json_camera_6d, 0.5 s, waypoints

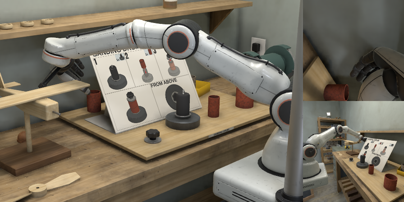R -262 -55 1848, 48 53 70, -60 -39 70, 66, tips 21 23 177, 30 110 178, 5 110 178, -18 111 173, -39 114 155. Base. Camera 660, 0 -95 -31
{"arm": {"position": [-0.262, -0.055, 1.848], "rotation": [-0.640, 0.758, -0.128, -0.596, -0.385, 0.704], "gripper": 0.066, "thumb": [0.021, 0.023, 0.177], "index": [0.030, 0.110, 0.178], "middle": [0.005, 0.110, 0.178], "ring": [-0.018, 0.111, 0.173], "little": [-0.039, 0.114, 0.155]}, "base": [0.000, 0.000, 0.000]}

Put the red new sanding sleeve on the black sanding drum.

{"arm": {"position": [-0.256, -0.030, 1.884], "rotation": [-0.483, 0.846, -0.226, -0.697, -0.215, 0.684], "gripper": 0.068, "thumb": [0.021, 0.022, 0.177], "index": [0.030, 0.111, 0.178], "middle": [0.005, 0.110, 0.178], "ring": [-0.018, 0.111, 0.173], "little": [-0.039, 0.114, 0.155]}, "base": [0.000, 0.000, 0.000]}
